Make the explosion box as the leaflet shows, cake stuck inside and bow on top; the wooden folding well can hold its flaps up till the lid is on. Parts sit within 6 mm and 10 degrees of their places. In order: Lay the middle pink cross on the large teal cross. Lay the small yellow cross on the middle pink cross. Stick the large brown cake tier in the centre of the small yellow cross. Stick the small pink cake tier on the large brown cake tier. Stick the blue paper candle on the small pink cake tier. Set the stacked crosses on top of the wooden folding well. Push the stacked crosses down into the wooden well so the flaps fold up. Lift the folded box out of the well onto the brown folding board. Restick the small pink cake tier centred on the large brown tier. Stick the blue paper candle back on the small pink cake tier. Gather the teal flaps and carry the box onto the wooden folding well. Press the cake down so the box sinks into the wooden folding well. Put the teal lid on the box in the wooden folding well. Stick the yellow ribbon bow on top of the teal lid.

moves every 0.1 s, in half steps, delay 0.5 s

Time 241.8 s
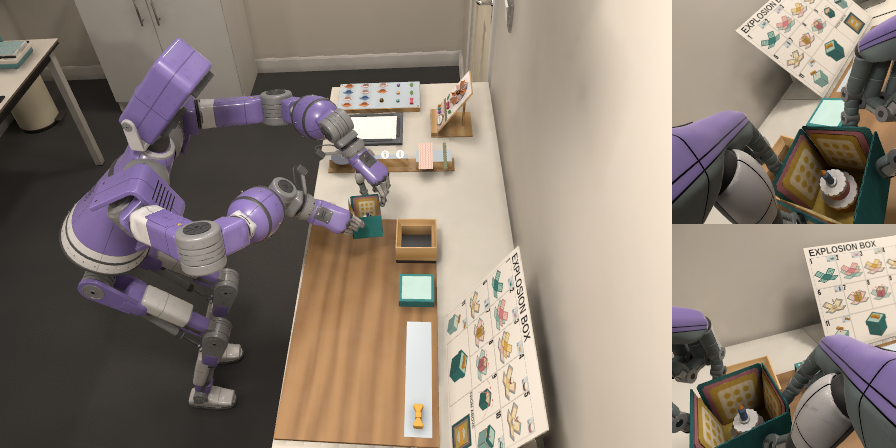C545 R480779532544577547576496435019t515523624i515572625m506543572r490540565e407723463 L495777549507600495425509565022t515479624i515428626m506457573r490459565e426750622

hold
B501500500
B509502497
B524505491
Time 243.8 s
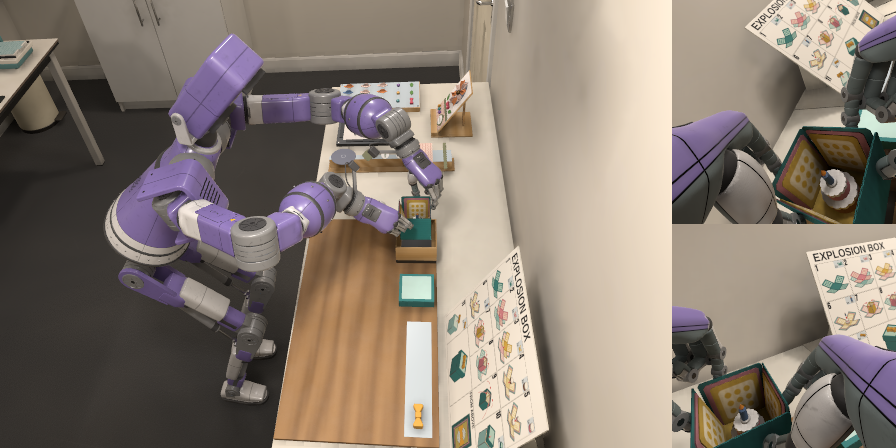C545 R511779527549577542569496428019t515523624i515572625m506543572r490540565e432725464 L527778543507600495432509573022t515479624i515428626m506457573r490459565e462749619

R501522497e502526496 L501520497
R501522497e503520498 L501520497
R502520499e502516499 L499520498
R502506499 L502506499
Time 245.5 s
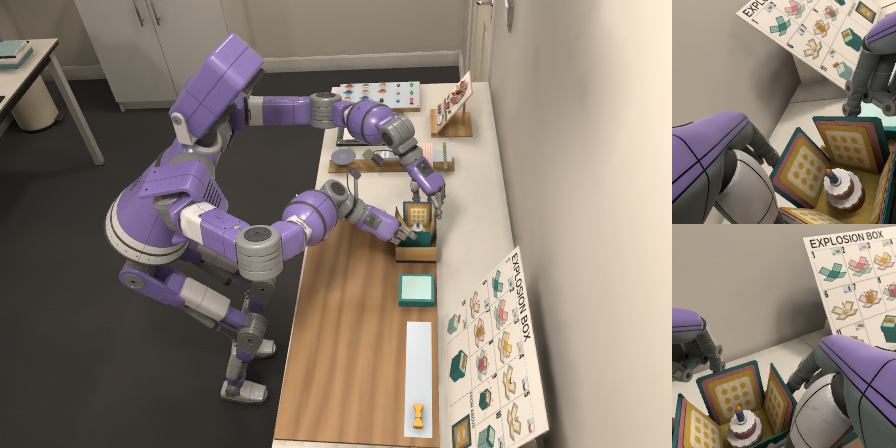C545 R510785526547578540567497426050t515503626i515594627m506543574r490540566e433730463 L529784543505600495433507574053t514499626i514406627m506457574r490459566e462752617

R494502494499502505500 L510504505500502504500t500490502m500500497
R493502492498502504500 L510504508502502503500m500500497r500500497
R494504494 L509504507t500499500m500500497r500500497
R494506494499500503500 L509504507t500502499i500497500m500500497
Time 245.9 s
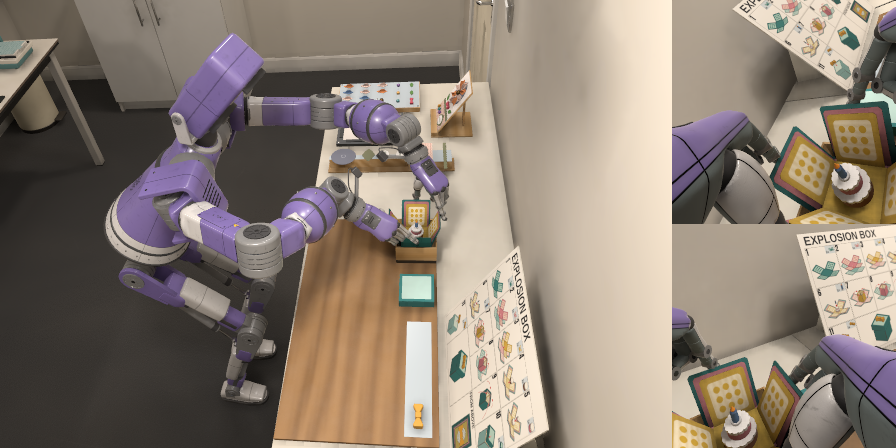C545 R509785525546580538565499424063t515493624i515600625m506543574r490540566e433729463 L531784544502600497435504576059t515505625i515405627m506457574r490459566e462751614

R494506494498500504500 L510506508t500504498i500495499m500500497r500500497
R494504494 L510506508501500502500t500507499i500494499m500500497r500499498
R492506495498500501500 L509508507t500507499m500499499r500499499
R492508495498500501500 L510508505i500495499m500500501r500500501
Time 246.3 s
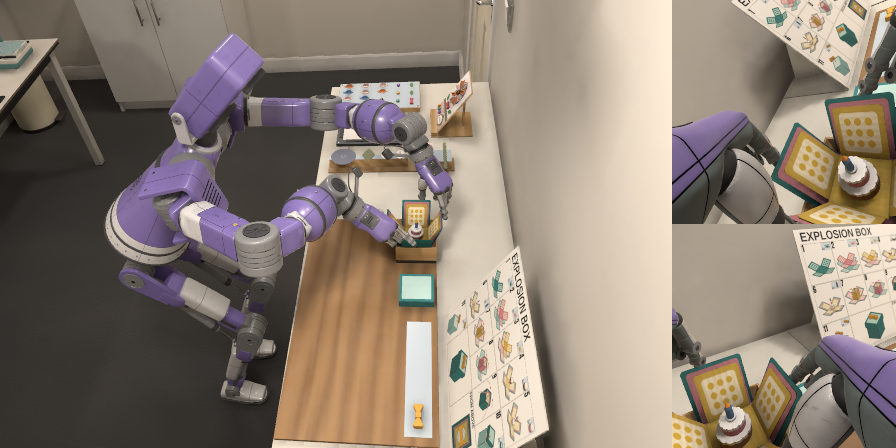C545 R507785524544582536564500423063t515493624i515600625m506543575r490540566e433729463 L533785545500600498437501577045t515494627i515411628m507457570r490459562e462750611

R492508495498500504500 L509508507t500501500i500498499m500500502r500500502
R494508494 L509508507503500501500t500497500i500502500m500500501r500500501
R493510492 L511510510t500496501m500500499r500499499
R486508488498500501500 L513506511t500505499i500495499m500500506r500501505
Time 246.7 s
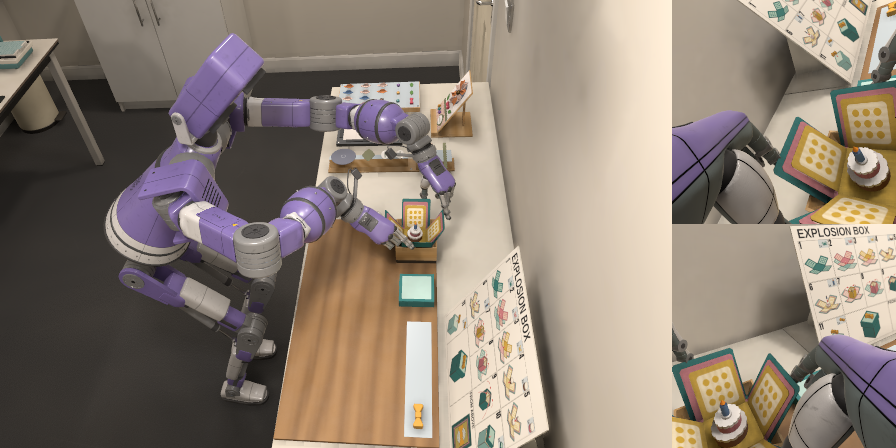C545 R506787522542583535564500423063t515493624i515600625m506543575r490540566e432729462 L535786547499600498437501577052t515499625i515407627m507456567r490459559e462750610

R478502483 L517502513
R478498483 L516500511
R482500485 L513500511r500500502
R490500492 Lr500500501
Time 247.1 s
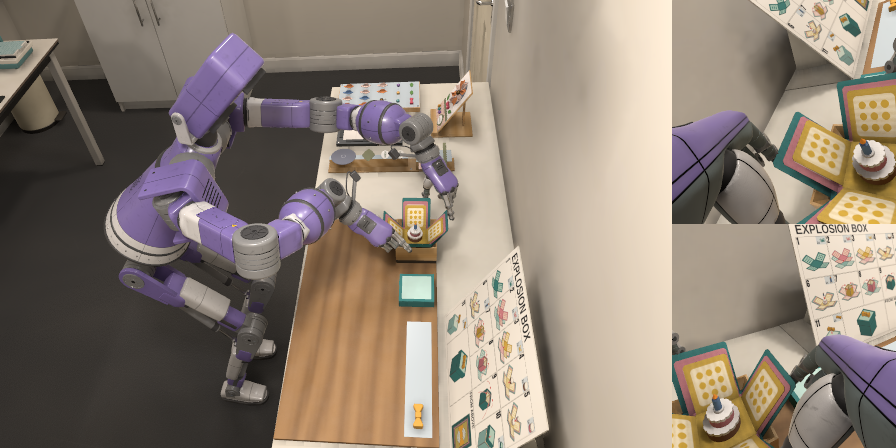C545 R505788521541585534564500423063t515493624i515600625m506543575r490540566e432729462 L537788548498600499437499577054t515500625i515406627m507456568r490459560e462749608

R498500497
hold
hold
hold
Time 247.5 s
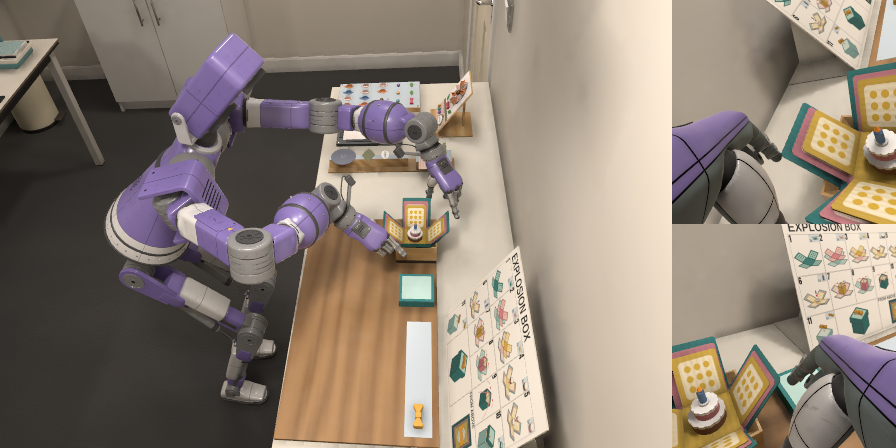C545 R500789518541585534564500423063t515493624i515600625m506543575r490540566e428729458 L540789551498600500437499577062t515506624i515401626m507456574r490460565e462748604

L501488502t500497500i500501500
L500474500t500491500i500507500
L493460492t500488500i500511500
L482456483t500488500i500510500
L467466473t500488500i500510500
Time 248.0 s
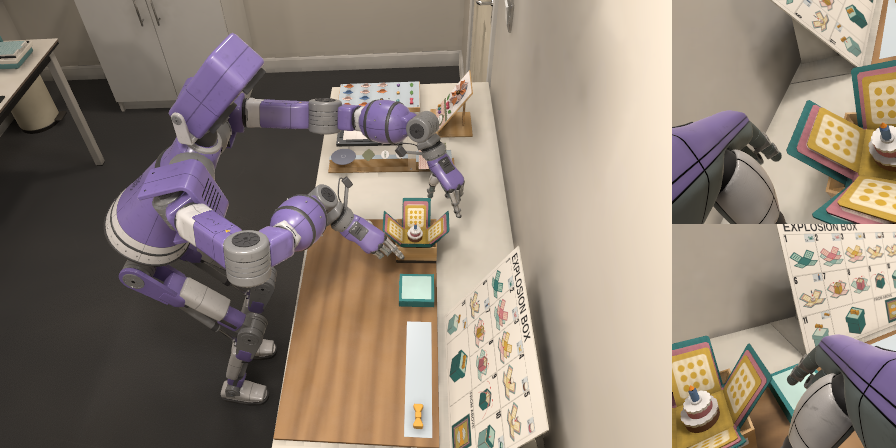C545 R500789517541585534564500423063t515493624i515600625m506543575r490540566e428729458 L541789551498600500437499577063t515506624i515400626m507456574r490460566e462747604

L454484462500502500500t500488500i500510500
L447496455500504500500t500489500i500510500
L446498453t500497500i500509500e501508518
L447502455502502499500t500498500
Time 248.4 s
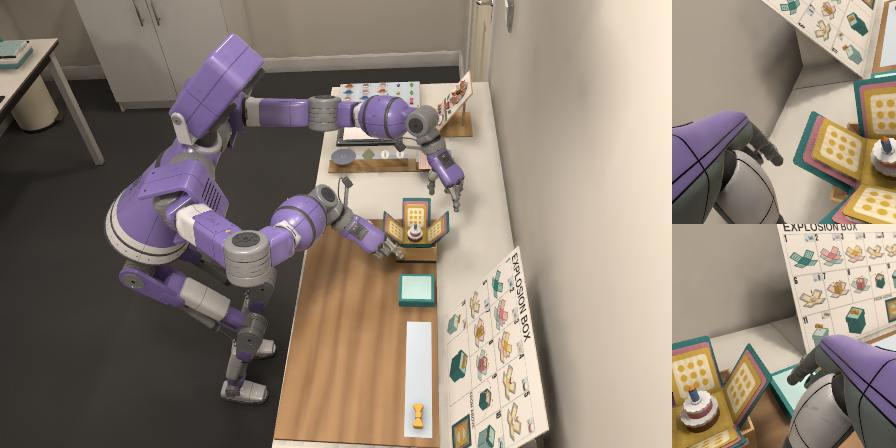C545 R500789517541585534564500423063t515493624i515600625m506543575r490540566e428729458 L539781550499600500437499577046t515495624i515411626m507456574r490460566e463744605

L451504457t500498500
L460514465500502500500i500505499
L475528478t500493499i500508498m500500498r500500498
L489536490t500499500i500499500m499500500r500500501
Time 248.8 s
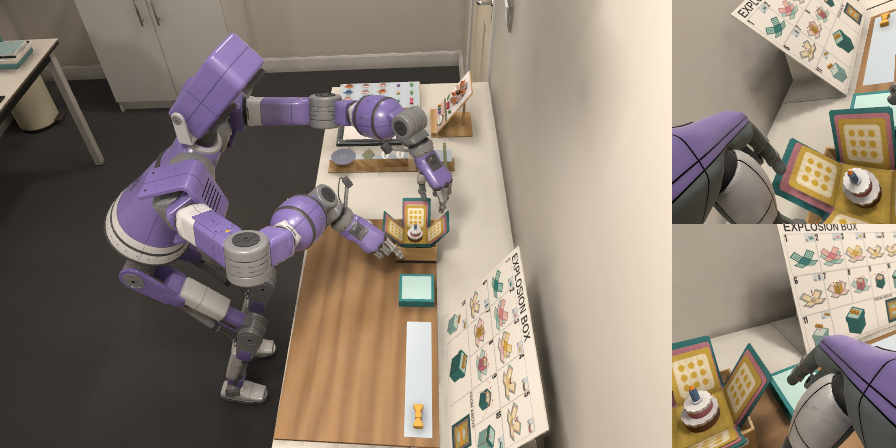C545 R500789517541585534564500423063t515493624i515600625m506543575r490540566e428729458 L529779541499600500438500578028t515483625i515423626m507456574r490460566e463747610

L495540496i500497500m500500501r500500501
L500538500r500500501
L500532500
L501528502
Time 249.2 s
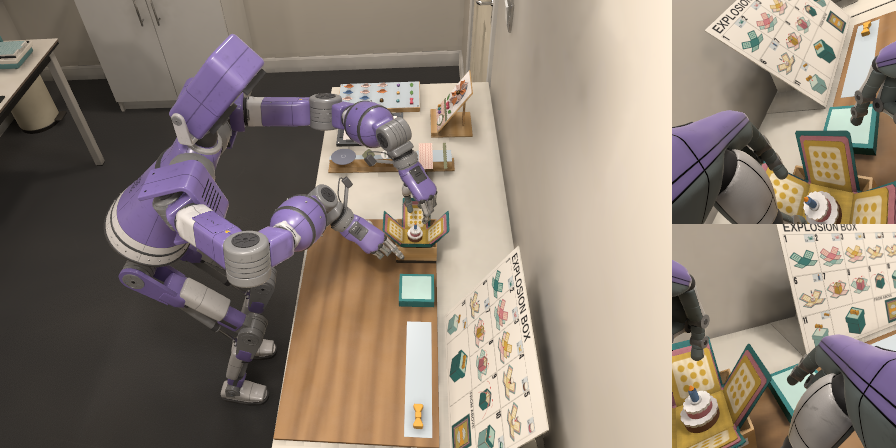C545 R500789517541585534564500423063t515493624i515600625m506543575r490540566e428729458 L520782534500600501439499579023t515480624i515429625m507456574r490460565e463749611

L500522500
L500512500
hold
hold
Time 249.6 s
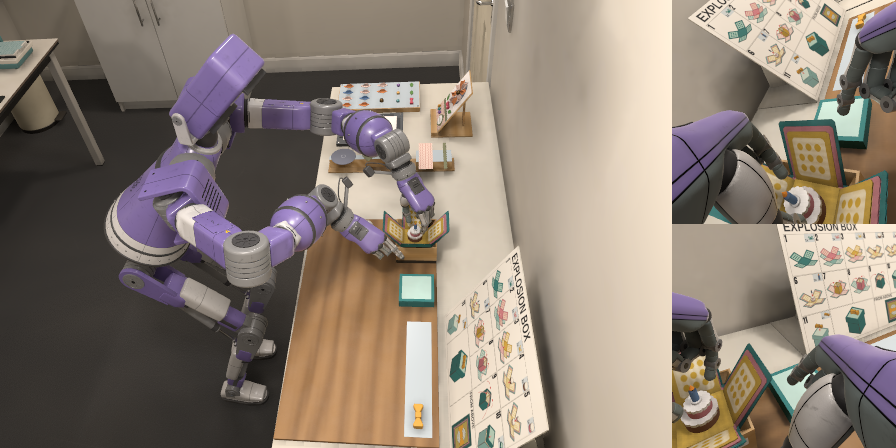C545 R500789517541585534564500423063t515493624i515600625m506543575r490540566e428729458 L520790533500600501439499579024t515480624i515426625m507456574r490460566e462754611

L501500502498500504500
L501500502493500509500
L504500502488500514500
L504500502485500521500
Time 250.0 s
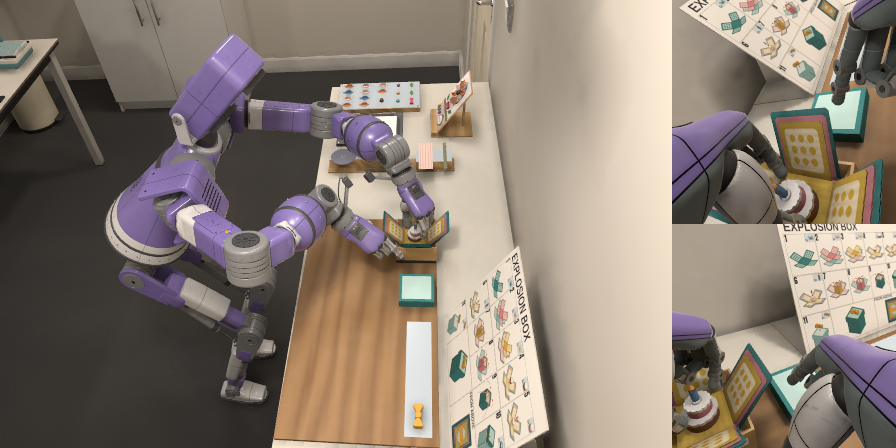C545 R500789517541585534564500423063t515493624i515600625m506543575r490540566e428729458 L520793533500600500439499579024t515480625i515426625m507456575r490460566e462756611

L505502504482500525500
L504502502481500523500
L504502502485500518500
L502500503491500512500
L500498500496500505500
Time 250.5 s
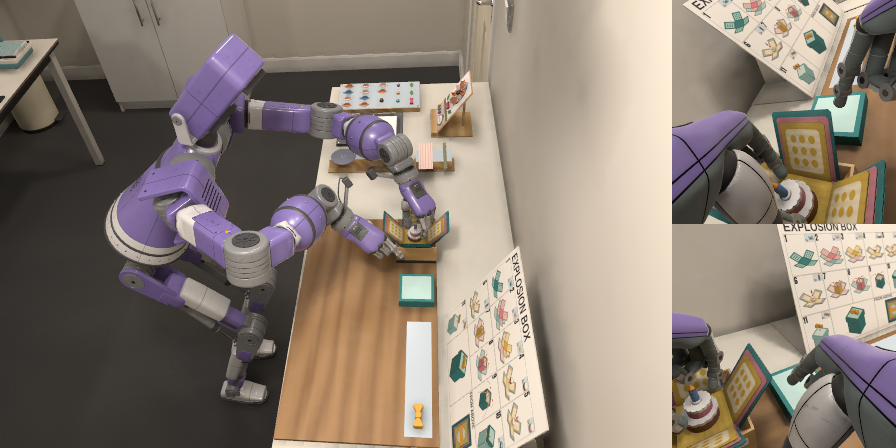C545 R500789517541585534564500423063t515493624i515600625m506543575r490540566e428729458 L520793533492599494439500579024t515480625i515426625m507456575r490460566e462757610

hold
hold
hold
Lt500494500i500504500
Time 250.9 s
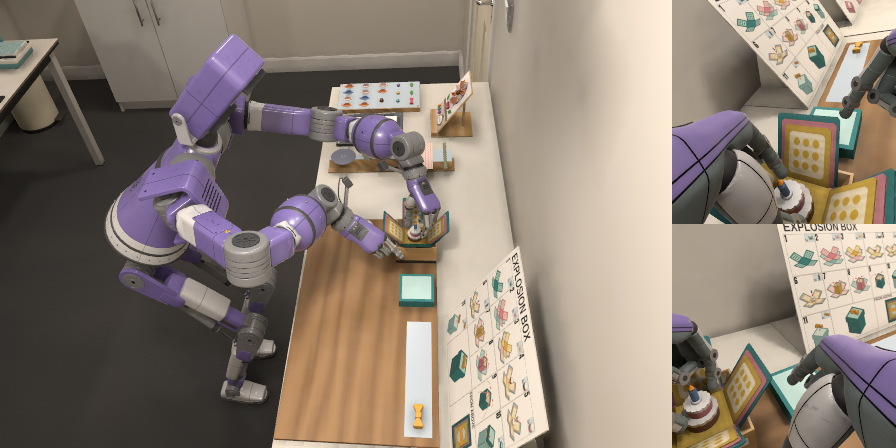C545 R500789517541585534564500423063t515493624i515600625m506543575r490540566e428729458 L520793534476596483439499579024t515480625i515426625m507456575r490460566e461758608

Li500510500
Lt500494500i500510500
Lt500495500i500504500
Lt500498500
Lt500496499i500503499m500500499
Lt500494498i501508498m500500497r500500497
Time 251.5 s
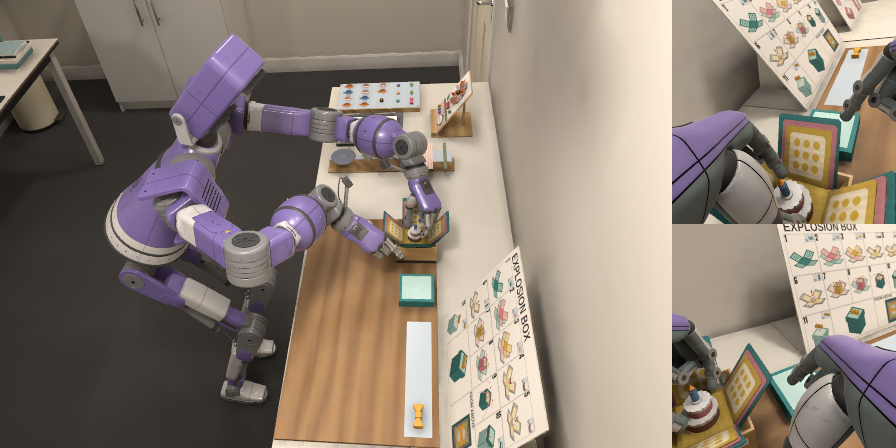C545 R500789517541585534564500423063t515493624i515600625m506543575r490540566e428729458 L520793533475595482439499579021t515478625i515428625m507456575r490460566e461758608

hold
L501500502t501494499m500500497r500500497
L502500503t501493499m500500497r500500497
L503500505m500500497r500500497
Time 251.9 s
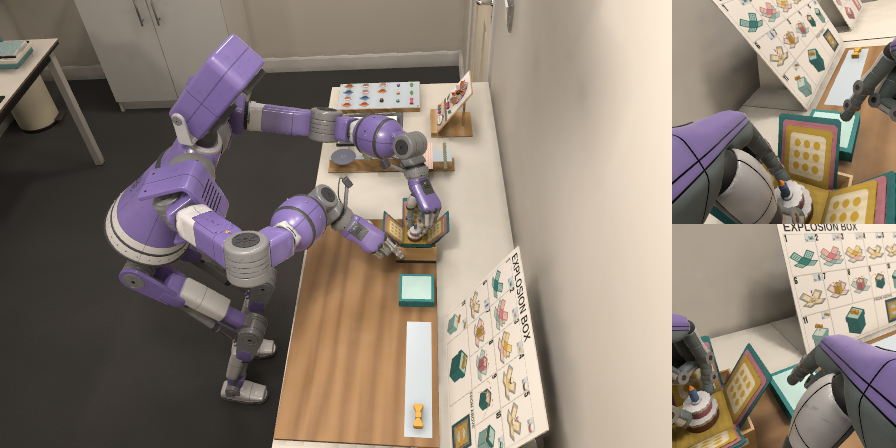C545 R500789517541585534564500423063t515493624i515600625m506543575r490540566e428729458 L520793533475595482439499579014t515474625i515433625m507456575r490460566e461758608

L503500505m500500497r500500497
L503500505
L502500503m500500497r500499498
L501500502
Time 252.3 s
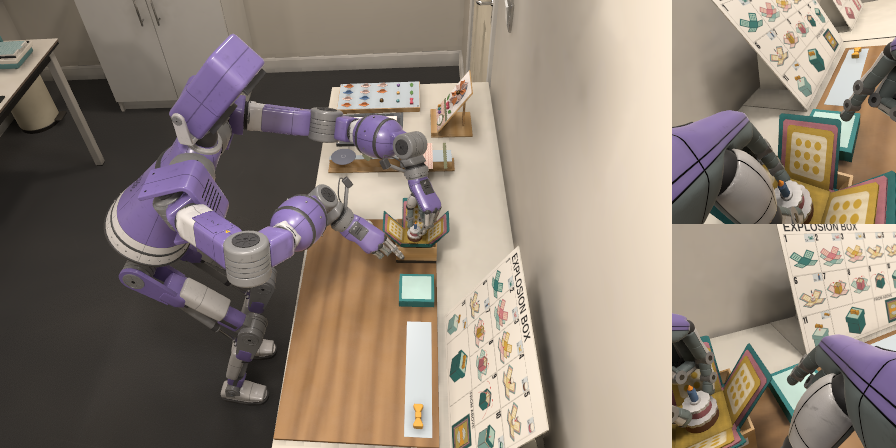C545 R500789517541585534564500423063t515493624i515600625m506543575r490540566e428729458 L520793534475595482439499579013t515474624i516435625m507456571r490460563e461758608

hold
Lm500499498r500499499
hold
hold
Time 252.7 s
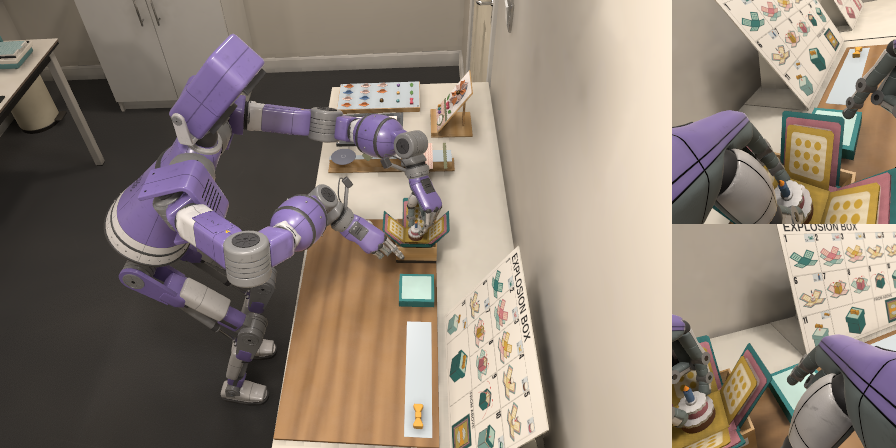C545 R500789517541585534564500423063t515493624i515600625m506543575r490540566e428729458 L521793535475595482439499579013t515473624i516435625m507456568r490460560e461758608

Lt500497499i500503499
L500498500t500501500i500501500m500501501
Li500499500
L500498500t500501500i500498500
L500498500t500502500i500497500
L500496500t500503500i500497500
L500492500t500507500i500493500m500500503r500501503
L500484500m500500506r500501505
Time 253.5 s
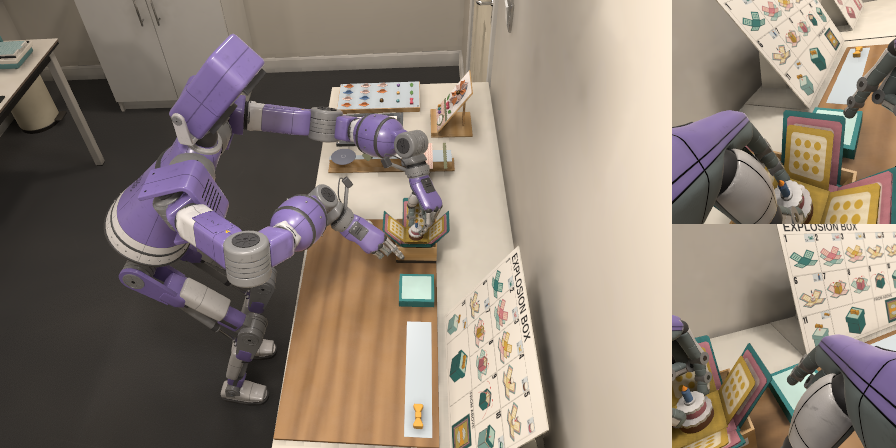C545 R500789517541585534564500423063t515493624i515600625m506543575r490540566e428729458 L521793535475595482439499579015t515475624i515434625m507456565r490458558e461757608

L500466500t500504500i500495500m499500506r500502506
L500452500m499500505r500501505
L499454498502500496500m500500503e503470505
L497464499505500490500m500500502r500500502
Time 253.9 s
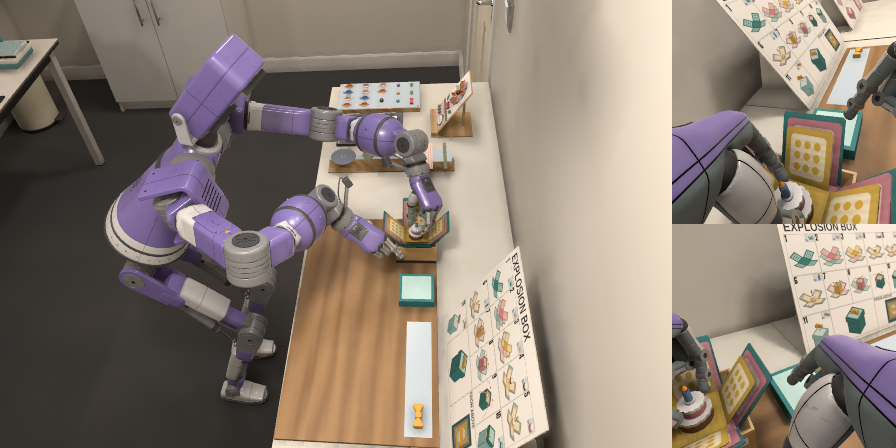C545 R500789517541585534564500423063t515493624i515600625m506543575r490540566e428729458 L521792535475595482439499579020t515478624i515430625m507456566r490458558e461757608

L495476503509500480500
L492486502511498475500m500500501
L489488502513498471500
L491488501512500474500
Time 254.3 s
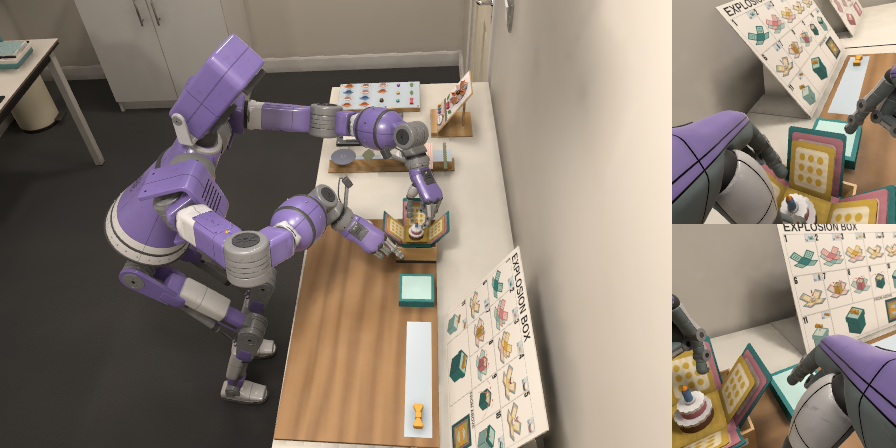C545 R500789517541585534564500423063t515493624i515600625m506543575r490540566e428729458 L521783535476596482439500579026t515482624i515425625m506456573r490460565e462752609

L494490501509500480500
L496496500506500487500
L498498501
hold
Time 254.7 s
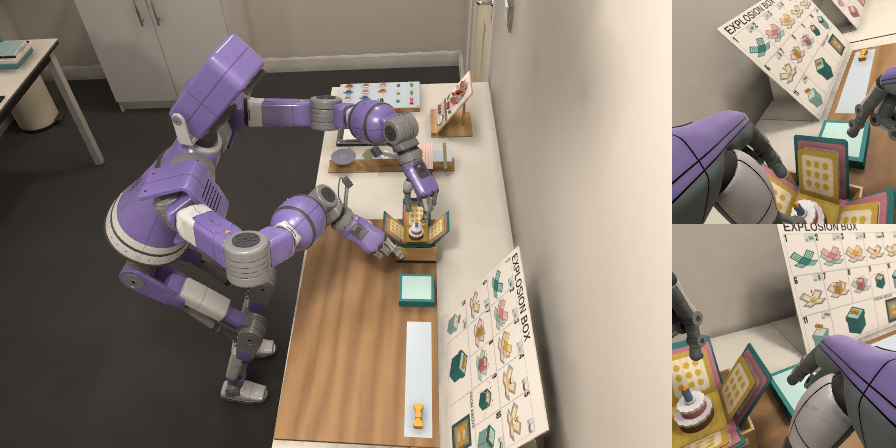C545 R500789517541585534564500423063t515493624i515600625m506543575r490540566e428729458 L520780535493599490439504579026t515482624i515425625m506456574r490460566e462751615

hold
hold
Lt500501500i500498501m500500501
Lt500507501i501490502m499499512
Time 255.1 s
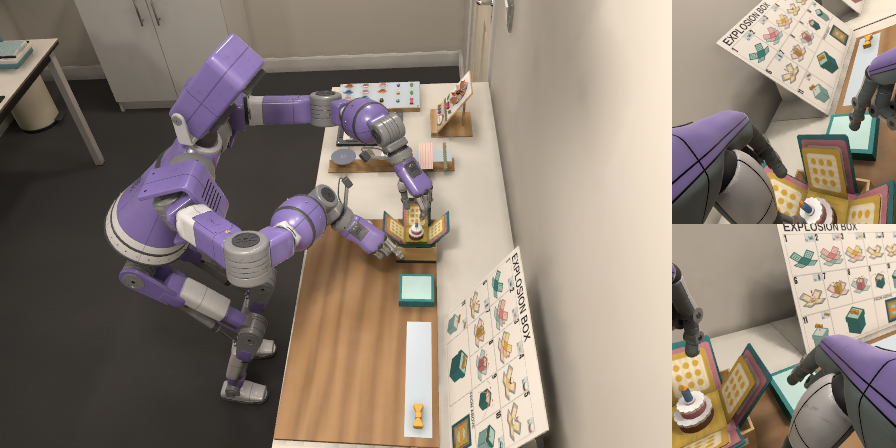C545 R500789517541585534564500423063t515493624i515600625m506543575r490540566e428729458 L519778536504600495439507579026t515482624i515425625m506456574r490460566e462750617

Lt500518501i504482501m498486534
Lt500525500i507475499m499463547
Lt500523498m500442538
Li505488497m502455517
Lm502471502
Li501497499m501488499
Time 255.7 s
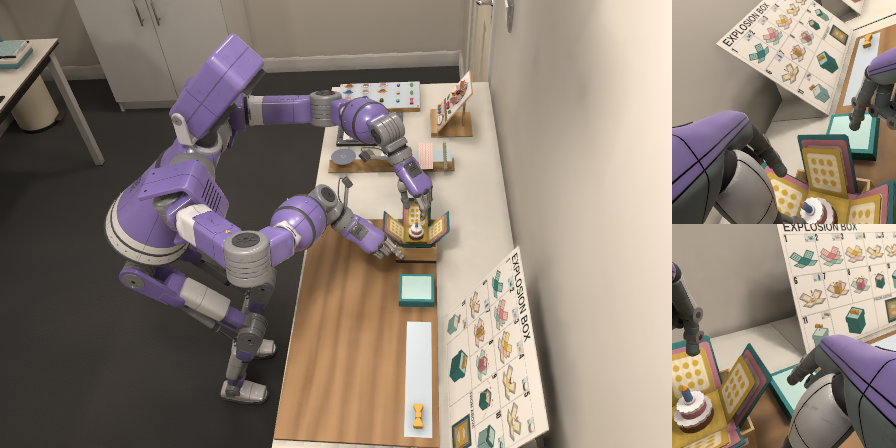C545 R500789517541585534564500423063t515493624i515600625m506543575r490540566e428729458 L519778536504600495439507579033t515486625i516419627m506457581r490460566e462750617

hold
Lt500497501i498498499m498503500
Lt498498500i498498499m498504500
Lt498491502i500504501
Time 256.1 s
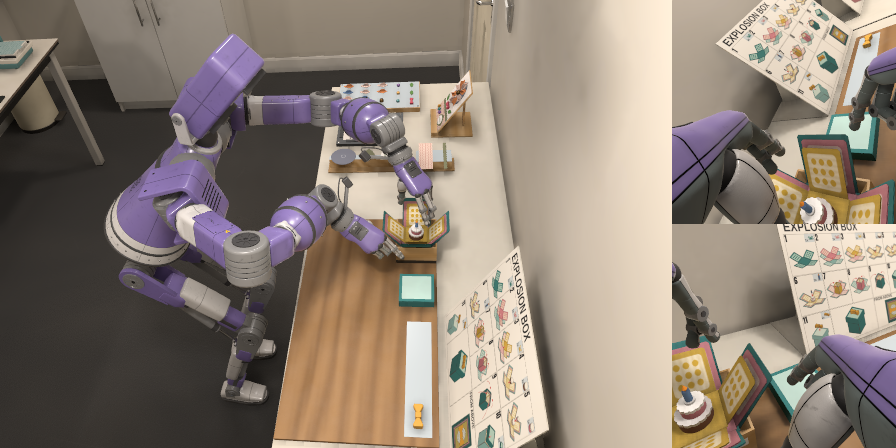C545 R500789517541585534564500423063t515493624i515600625m506543575r490540566e428729458 L519778536504600495439506579096t515511623i523397625m506402626r490460566e462750617

Lt498491502i501504501m498504500
Lt500492502i501504501m498504500
Lt500492501i500504501m499504500
Lt498492501i500504501m500504500
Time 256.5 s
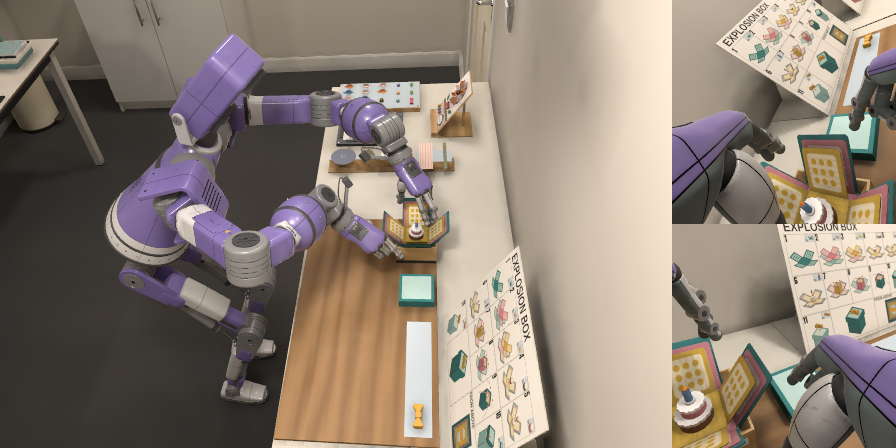C545 R500789517541585534564500423063t515493624i515600625m506543575r490540566e428729458 L519778536504600495439506579096t515510624i522397625m505396625r490460566e462750617

Lt498492501i500504501m500504500
Lt498493501i500504501
Lt499493501i500504501m500503501
Lt500493501i500504501
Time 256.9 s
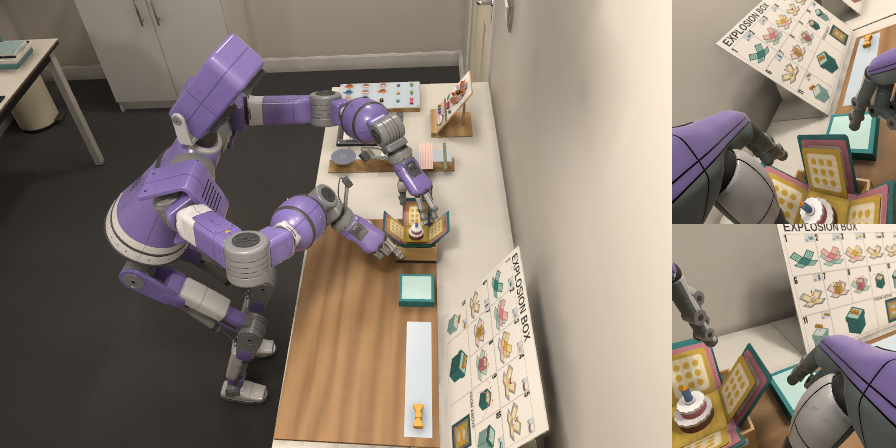C545 R500789517541585534564500423063t515493624i515600625m506543575r490540566e428729458 L519778536504600495439506579083t513501626i522405627m503401625r490460566e462750617

Lt501493500m500503500
Lt501493500i500501500m500503500
Lt503499500i499498500m501502500
Lt504502500m501504500
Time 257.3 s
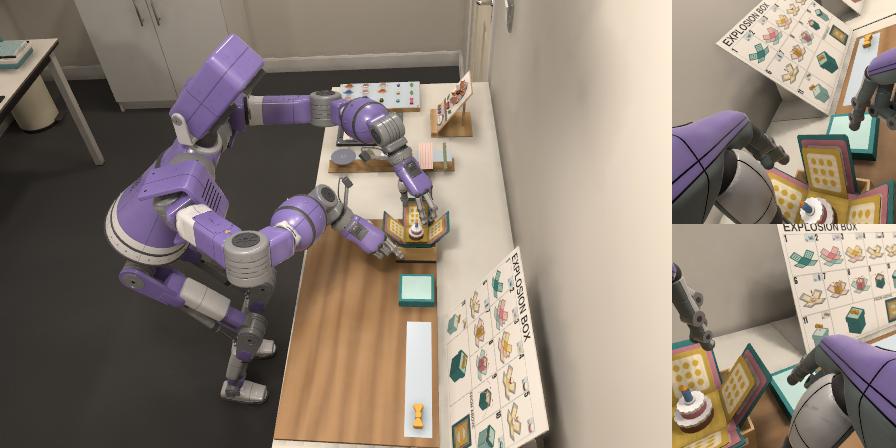C545 R500789517541585534564500423063t515493624i515600625m506543575r490540566e428729458 L519778536504600495439506579069t511492627i522410628m503405625r490460566e462750617

Lt501501499i500503500m500503500
Lt499493500i501501500
Li501499500m499502501
Lt499493500i500498500
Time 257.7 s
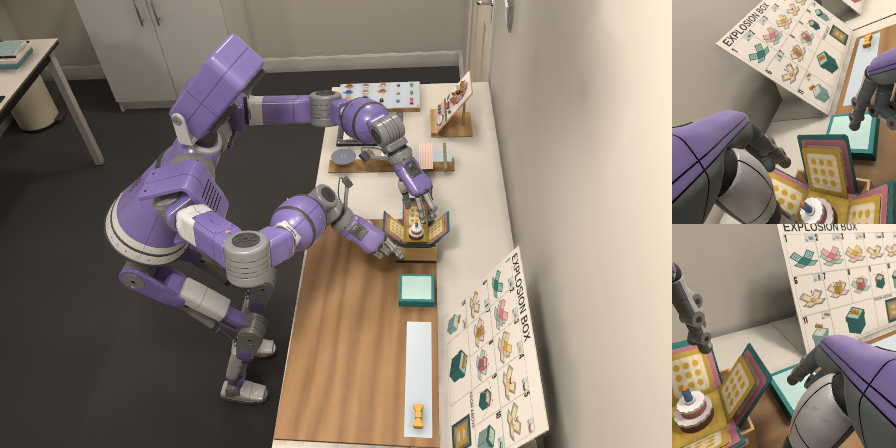C545 R500789517541585534564500423063t515493624i515600625m506543575r490540566e428729458 L519778536504600495439506579057t512483627i522413629m503409626r490460566e462750617

Lt500493500i500498500m500502501
Lt501493500i500498500m500503500
Lt501493500m500503500
Lt501497500m500503500
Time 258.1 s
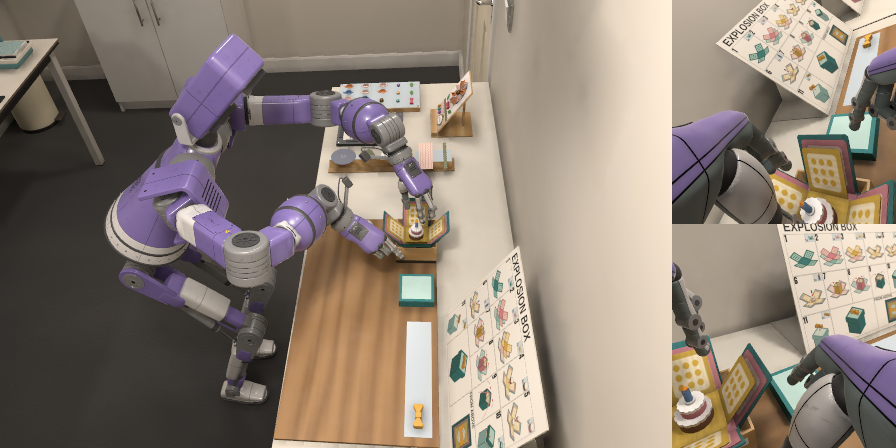C545 R500789517541585534564500423063t515493624i515600625m506543575r490540566e428729458 L519778536504600495439506579051t512480627i522417629m503412626r490460566e462750617

Lt500500499m500503500
Lt500502500m500503500
Lt500501500m500503500
Lt500497500i499498500m501501500
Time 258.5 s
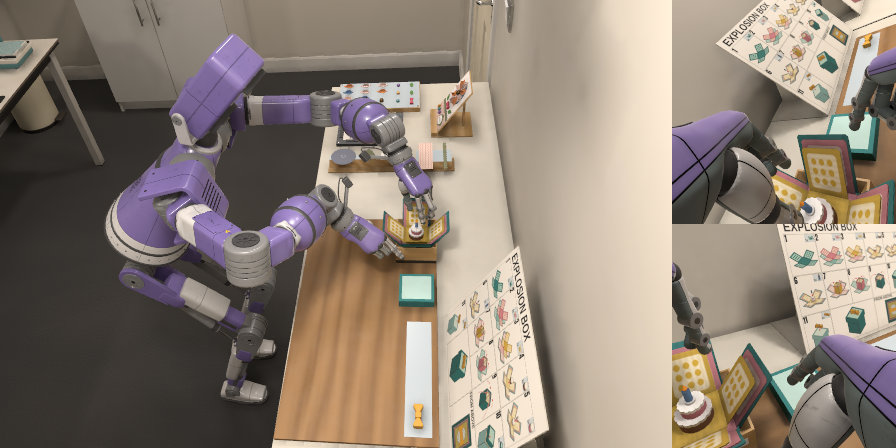C545 R500789517541585534564500423063t515493624i515600625m506543575r490540566e428729458 L519778536504600495439506579043t513472627i522414629m503415627r490460566e462750617

Lt500497500m500503500
Lt500498500i501500500m500503500
Li501502500
Lt500502500i500503500m500503500
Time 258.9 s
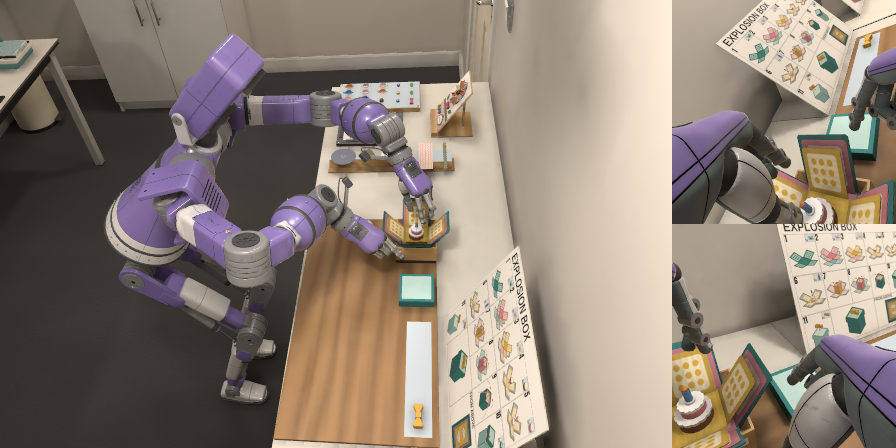C545 R500789517541585534564500423063t515493624i515600625m506543575r490540566e428729458 L519778536504600495439506579041t513472627i522414629m503419627r490460566e462750617

Li500503500m500503500
Li500504500
Lt500499500i500504500m500503500
Li500504500m500503500
Li499504500m500503500
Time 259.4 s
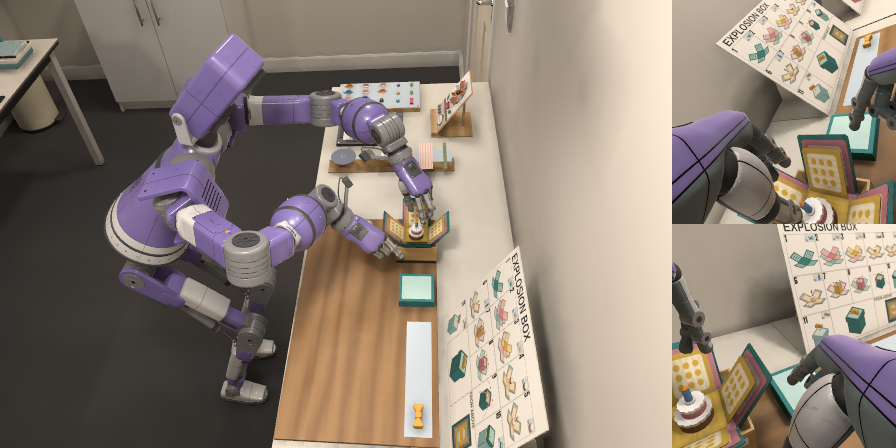C545 R500789517541585534564500423063t515493624i515600625m506543575r490540566e428729458 L519778536504600495439506579037t513471627i522415629m503423627r490460566e462750617

Li499504500m500503500
Lt500501500m500503500
Li500502500m500503499
Lt501496499i500504499m501507499
L500506500t502491497i500504499
L500512500i500504499
L501516502i500505499
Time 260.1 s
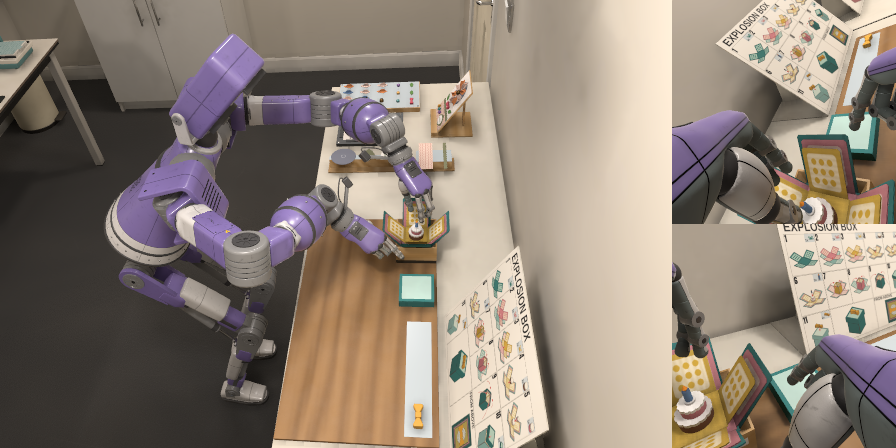C545 R500789517541585534564500423063t515493624i515600625m506543575r490540566e428729458 L519778536504600495439506579030t513470627i521423629m503429627r490460566e462750617

L501516502i500505499
L501512502i500504498
Li500503499
Li500502499
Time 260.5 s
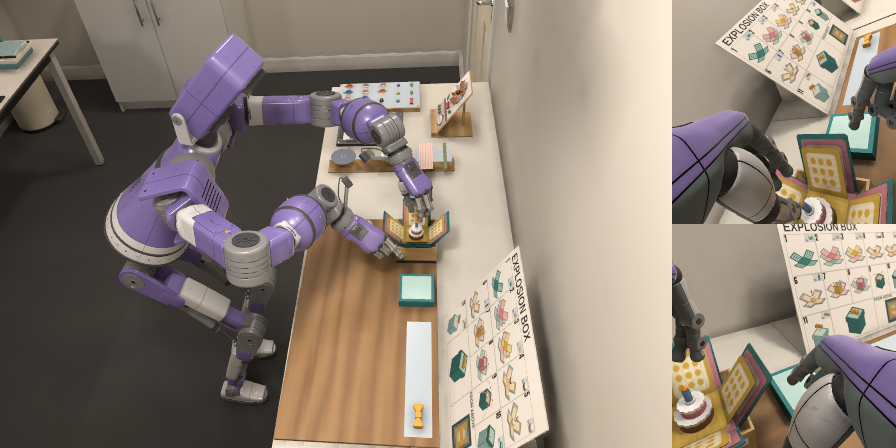C545 R500789517541585534564500423063t515493624i515600625m506543575r490540566e428729458 L519779536504600495439506579017t515463625i521427628m504435626r490460566e462751617

hold
hold
hold
hold
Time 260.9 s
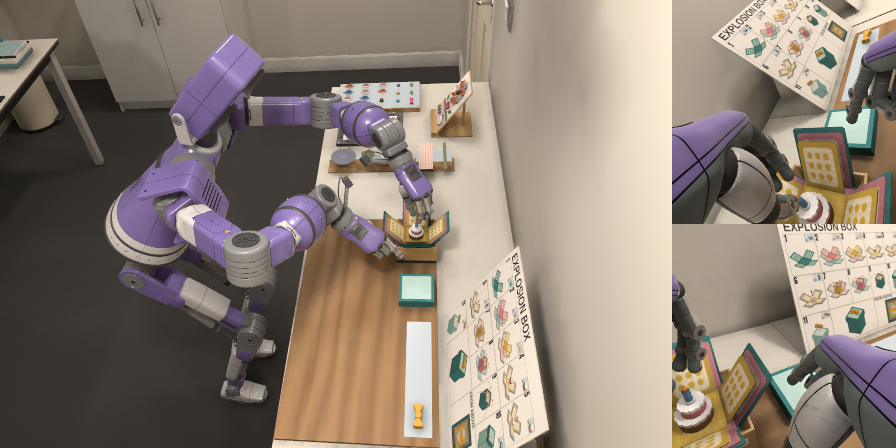C545 R500789517541585534564500423063t515493624i515600625m506543575r490540566e428729458 L520782536504600495439506579012t515462624i521434626m504436626r490460566e462752617

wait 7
L499510498
L499522498
L497530499
L498532501
L500530500
L500526500
L500520500
L500516500
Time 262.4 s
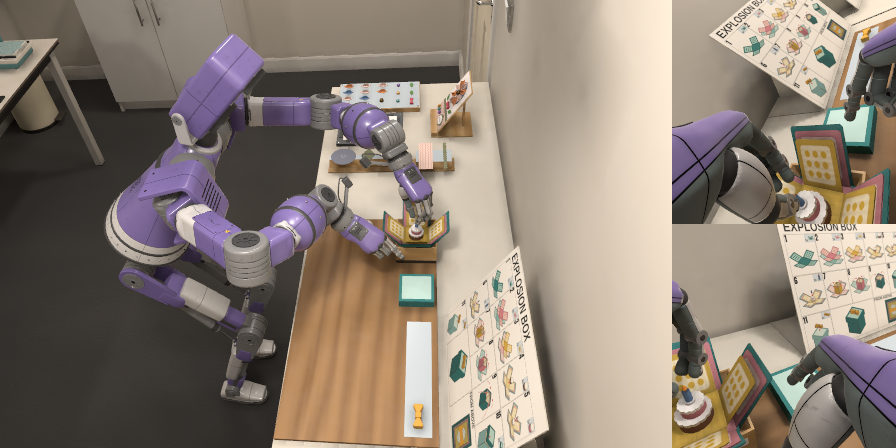C545 R500789517541585534564500423063t515493624i515600625m506543575r490540566e428729458 L519785536504600495439507579012t515462624i521434626m504436626r490460566e462754618

L500516500t500501501m499499500
L500520500m499498500
L501524502m499497501
L501526502t501500501m499496502e499504503
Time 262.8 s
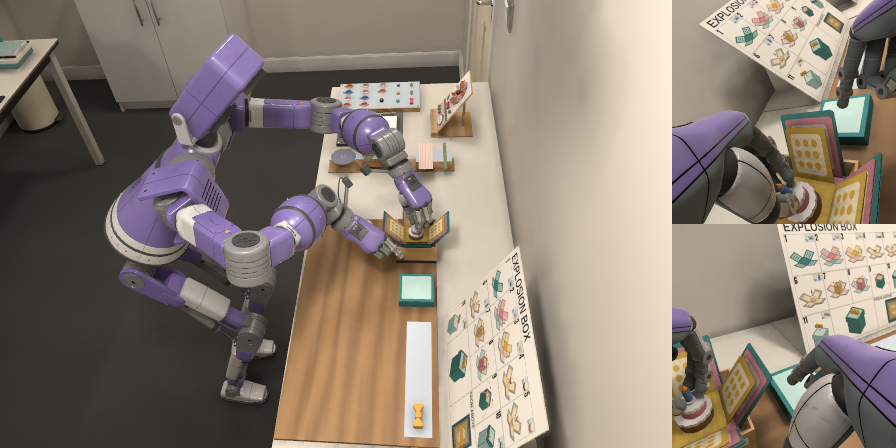C545 R500789517541585534564500423063t515493624i515600625m506543575r490540566e428729458 L519791536504600495439507579012t515462624i521434626m504436625r490460566e461757618

L503530501t502500501m500496502
L503534501m500496503
L503538501
L501540502
